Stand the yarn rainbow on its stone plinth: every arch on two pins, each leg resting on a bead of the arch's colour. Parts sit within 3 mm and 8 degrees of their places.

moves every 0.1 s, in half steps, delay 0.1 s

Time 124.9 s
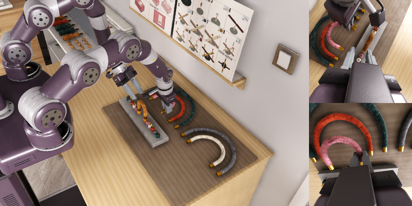C542 R519730487515598514555504417015e478619449 L487712497548580465438503422036e437601506

R496488457522500472500 L544496520485496535500
R496486457522500472500 L545494514485496535500
R496484457521502471500e489486469 L547492508485496535500e513524501
R497484460519502469500 L547488501485494535500e529554499
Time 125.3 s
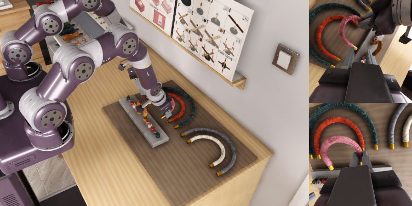C542 R518727478535589530556506417015e476613442 L498711501528585457442479421036e442607508

R496482465519500469500 L545488495485494535500
R497482470518500471500 L540488492486496534500
R500482481516500475500 L532486490489496526500
R499486487512500481500 L521490489491496518500
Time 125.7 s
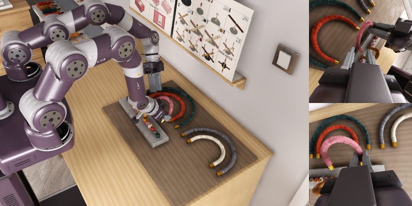C542 R518724471552575541557505418015e475613438 L508708499509585448452458423036e448622507

R497490493506500490500 L510494492496498510500
L502496497
R498498499
hold
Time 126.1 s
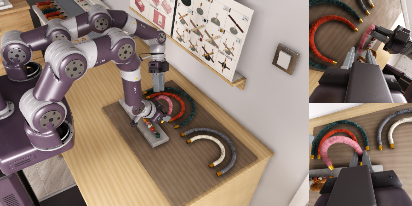C542 R517723470556571543557505418015e474614438 L509708498506584447455455423036e449626507

hold
L499506494
L499514487
L499520483501502498500
L500524481
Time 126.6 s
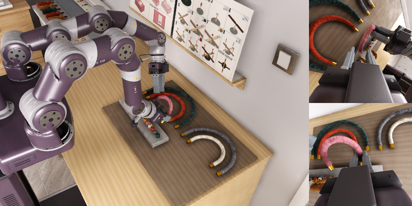C542 R517723470556571543557505418015e474614438 L509710497506585447455455423036e450627506

L499522483
L499516487
L497508493
hold
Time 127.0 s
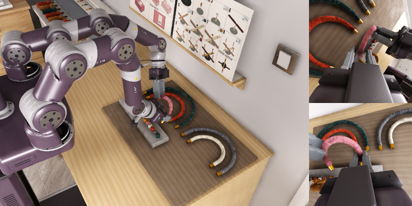C542 R517723470556571543557505418015e474614438 L510715494506585447454455423036e450629505

R498498499501500498500
L497498501500500500464
hold
hold
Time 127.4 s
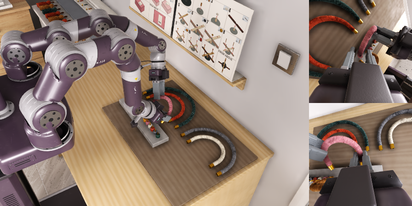C542 R517723470556571543557505418015e475614438 L510715494506585447454455423017e450630505

hold
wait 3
R498498499500500500514
hold
hold
